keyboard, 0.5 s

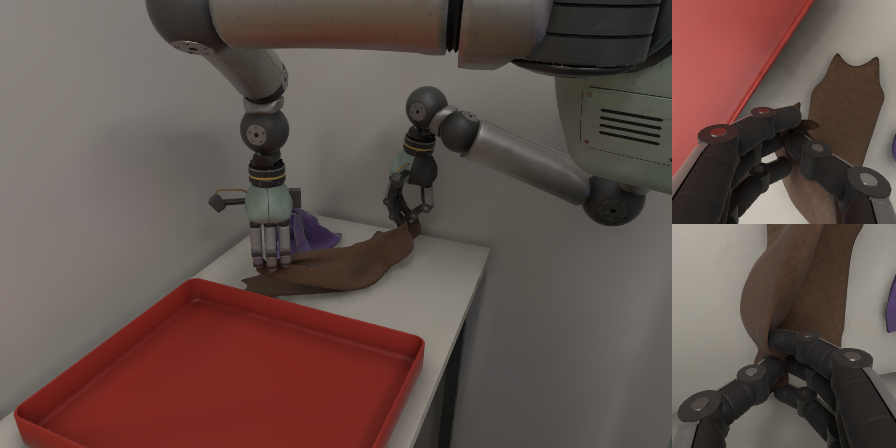R 143 462 1018, -10 99 11, -89 -14 43, 0, tips 0 -10 144, 23 -1 145, 0 8 148, -23 -3 144. L -111 462 826, 0 100 -2, -11 2 99, 0, tips 0 11 144, 23 3 144, 0 -7 147, -23 1 144. Base. Camera 1357, 0 43 90, 100 0 0

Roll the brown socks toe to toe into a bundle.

R> a29 f47 w42 k4 l3 L> a29 f46 w41 k1 x1
